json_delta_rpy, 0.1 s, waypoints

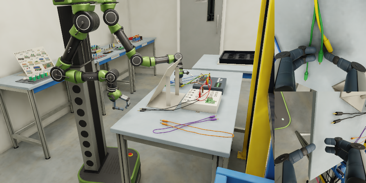R 256 -218 897, 54 0 -84, 84 -1 54, 21, tips 0 -20 130, 12 18 131, -12 18 130. L 580 300 861, -6 2 -100, 33 -94 -4, 18, tips 0 18 129, 12 -18 131, -12 -17 130. Base. Camera 629 -1438 1505, -21 91 -36, 98 20 -7

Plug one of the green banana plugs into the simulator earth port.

{"right": {"position": {"x": 0.5, "y": -0.3, "z": -0.4}, "thumb": {"thumb_x": 0.0, "thumb_y": 0.1, "thumb_z": -0.1}, "index": {"index_x": 0.0, "index_y": -0.1, "index_z": 0.1}, "middle": {"middle_x": 0.0, "middle_y": 0.8, "middle_z": 0.1}}, "left": {"position": {"x": -0.3, "y": 0.4, "z": -4.8}, "rotation": {"roll": 0.1, "pitch": 0.0, "yaw": 0.0}, "thumb": {"thumb_x": 0.0, "thumb_y": 1.1, "thumb_z": 0.8}, "index": {"index_x": 0.0, "index_y": -0.2, "index_z": 0.3}, "middle": {"middle_x": 0.0, "middle_y": 0.1, "middle_z": 0.1}}, "base": {"forward": -0.2, "left": -0.1, "turn_left": 0.1}}
